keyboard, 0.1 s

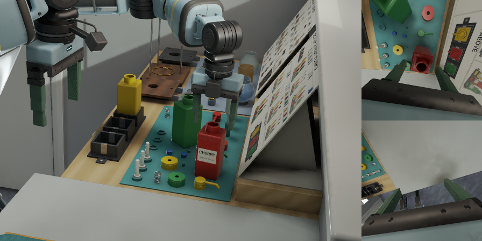R -187 408 894, 0 100 0, -30 0 -95, 110. L 116 572 1216, 0 100 0, 95 0 -32, 75. Base. Camera 717, 3 43 90, 100 -6 0

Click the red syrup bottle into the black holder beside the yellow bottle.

L> f7 s1
